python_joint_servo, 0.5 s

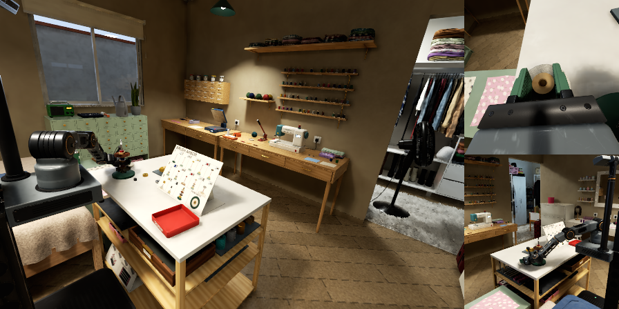R joints -59 94 38 -100 48 -51, 534 522 828, 93 12 -35, 13 -99 0, 38. Torso joints 590. Base. Camera -70 -1037 1428, 72 62 -31, 67 -74 8
arm.servo_j([-1.029, 1.648, 0.662, -1.751, 0.836, -0.889])
arm.gripper.move(0.038)
torso.move(0.590)
base.move(0.000, 0.000, 0.000)

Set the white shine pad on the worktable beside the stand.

arm.servo_j([-1.029, 1.653, 0.654, -1.747, 0.836, -0.893])
arm.gripper.move(0.056)
